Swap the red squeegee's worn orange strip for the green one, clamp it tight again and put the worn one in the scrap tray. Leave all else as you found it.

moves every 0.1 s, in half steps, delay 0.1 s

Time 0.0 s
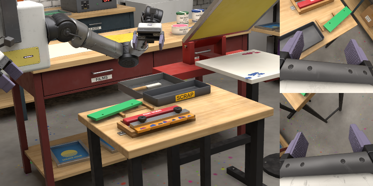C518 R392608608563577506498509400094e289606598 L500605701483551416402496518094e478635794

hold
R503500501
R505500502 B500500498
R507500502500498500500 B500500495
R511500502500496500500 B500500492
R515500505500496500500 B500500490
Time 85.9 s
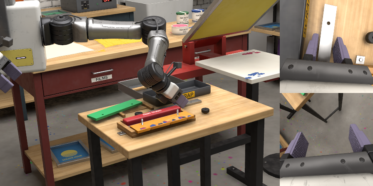C518 R391608608563577505497509400094e288605615 L529652660560573533549500413035e508594722

L499470496500500500527
L496452482
L489442462501500497500
L480446435
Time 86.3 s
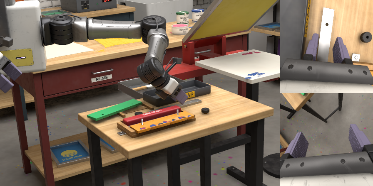C518 R391608608563577505497509400094e288605615 L529644657560573533549500413035e508593720

L474458414503500497500e491500414
L471472404502500495500e484500400
L471482400502500493500e477502398
L470494400502500495500e469504394
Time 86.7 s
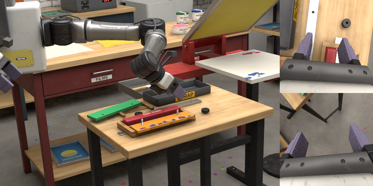C518 R391608608563577505497509400094e288606615 L523636639562571535549500413062e505593700

L468502403502500495500e463498394
L470512409502500495500e459496406
L477518421e459502419
L486524448501500497500e470508445
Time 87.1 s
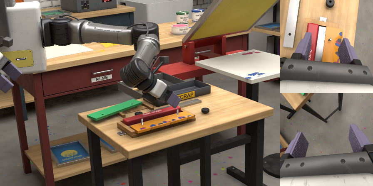C518 R391608608563577505497509400094e288605615 L516637618564568536549500413062e496593680

L493524475
L497512492
hold
hold
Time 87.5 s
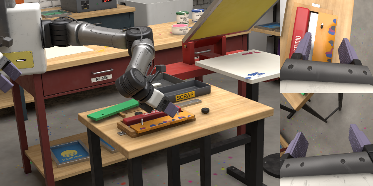C518 R391608608563577505497509400094e288606615 L515641613565567537549500413062e494595676

hold
L499510503
L499520503
L498526501500502500500
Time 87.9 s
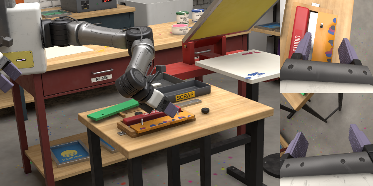C518 R391608608563577505497509400094e288606615 L515642613565567537549500413062e494596676

L498526501
L500520500
L500512500
L500506500
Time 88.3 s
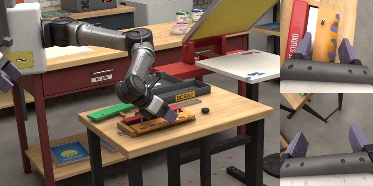C518 R391608608563577505497509400094e288606615 L515647613565567536549500413062e494597676

hold
hold
L500500500500500500479
hold
hold
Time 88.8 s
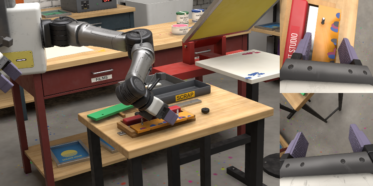C518 R391608608563577505497509400094e288606615 L515647613565567536549500413062e494598676

hold
hold
hold
L500496500
L500486500
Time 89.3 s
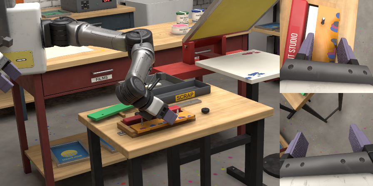C518 R391608608563577505497509400094e288606615 L515647613565567536549500413053e494598676

L500474500
L500464500
L500464500
L501472497e501478502
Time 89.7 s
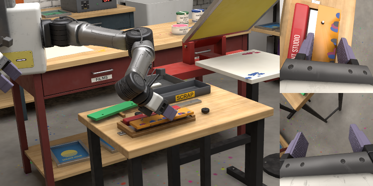C518 R391608608563577505497509400094e288606615 L515642613565567536548500413053e494595676

L500484500
hold
hold
hold
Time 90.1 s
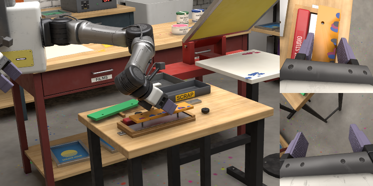C518 R391608608563577505497509400094e288606615 L514639613565567536549500413053e494593676

hold
L503490509e506488506
Re502506499 L507484525e514476521
L514482552e527480546
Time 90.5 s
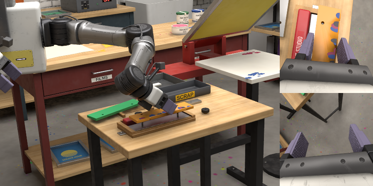C518 R391608607563577505497509400094e288606615 L515638615565567536549500413053e496590679

L518484576e537486576
L522488594
L522492600
L523494602500498500500
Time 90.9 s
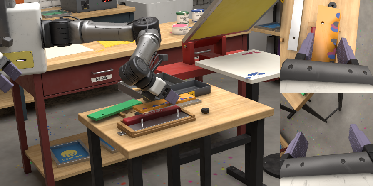C518 R391608608563577505497509400094e288607615 L519635632565567536548500412053e504589697

L525496601
L525500601
L522502600
L522504600
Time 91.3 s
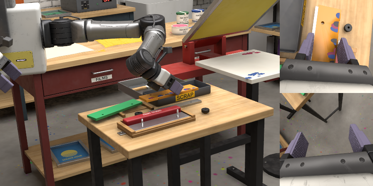C518 R391608608563577505497509400094e288607615 L524634654565567536549499413053e508591719

L525506601501498502500
L525508601
L522510600
L521514590
